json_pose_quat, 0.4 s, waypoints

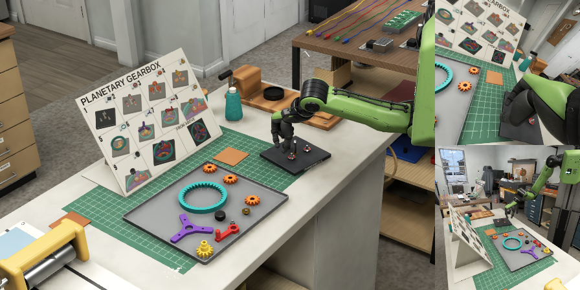R 466 -335 98, 8 7 -99, 68 -73 0, 8, tips 15 31 124, 16 63 125, 6 43 74, -10 40 66. Base. Camera 151 1208 1060, 26 -81 -52, -96 -27 -6
{"arm": {"position": [0.466, -0.335, 0.098], "rotation": [0.020, -0.929, -0.366, -0.049], "gripper": 0.008, "thumb": [0.015, 0.031, 0.124], "index": [0.016, 0.063, 0.125], "middle": [0.006, 0.043, 0.074], "ring": [-0.010, 0.040, 0.066]}, "base": [0.000, 0.000, 0.000]}

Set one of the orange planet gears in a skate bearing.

{"arm": {"position": [0.468, -0.325, 0.097], "rotation": [0.021, -0.921, -0.386, -0.049], "gripper": 0.010, "thumb": [0.015, 0.028, 0.124], "index": [0.015, 0.066, 0.125]}, "base": [0.000, 0.000, -0.001]}
